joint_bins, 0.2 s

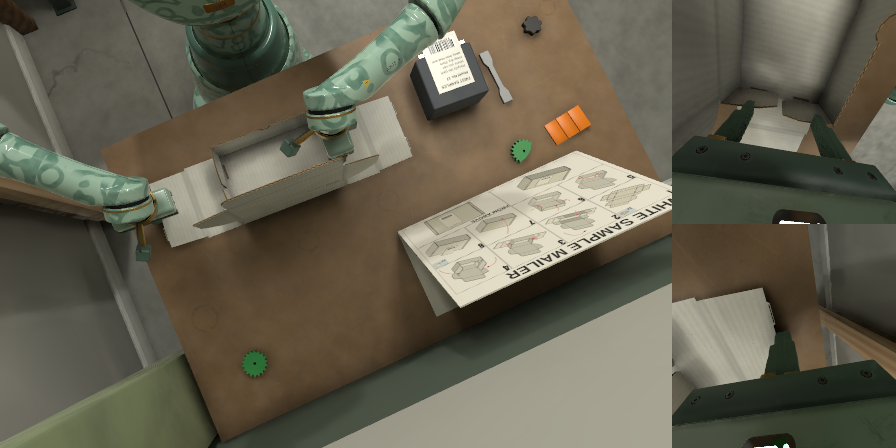R joints 73 44 -92 92 97 -94 78, 473 -273 22, 1 -12 -99, 3 -99 12, 0. L joints 77 29 -89 97 106 -102 11, 453 116 82, -1 1 -100, -100 -3 1, 79. Torso joints 392. Base. Camera 695 33 1051, -8 4 -100, 34 94 1

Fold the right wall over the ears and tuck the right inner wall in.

128 137 136 134 137 136 117 0 128 128 128 128 128 128 128 185 128 128 128 128
